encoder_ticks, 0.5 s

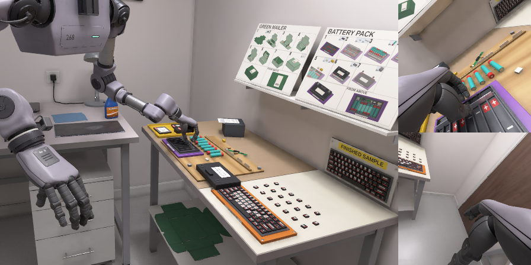R joints -31 73 116 36 -39 43, 418 -479 215, 0 0 -100, 100 0 0, 96, tips 15 -12 123, 26 105 124, 5 106 125, -16 106 122, -40 102 103. L joints -30 17 104 -29 -54 74, 301 441 55, 7 10 -99, -65 -75 -12, 15, tips 15 -32 124, 22 -62 125, 5 -61 126, -11 -40 66, -27 -37 59. Torso joints 636. Base. Camera 879 -929 593, -35 88 -32, 92 38 6
1698,2879,3370,2452,1610,2532,96,15,-12,123,26,105,124,5,106,125,-16,106,122,-40,102,103,1712,2241,3235,1721,1435,2884,15,15,-32,124,22,-62,125,5,-61,126,-11,-40,66,-27,-37,59,636,0,0,2048

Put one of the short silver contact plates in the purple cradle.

1697,2879,3370,2452,1610,2533,96,15,-12,123,26,105,124,5,106,125,-16,106,122,-40,102,103,1899,2191,3149,1759,1383,2758,15,15,-31,124,22,-62,125,5,-62,125,-12,-40,66,-27,-37,59,636,0,0,2048
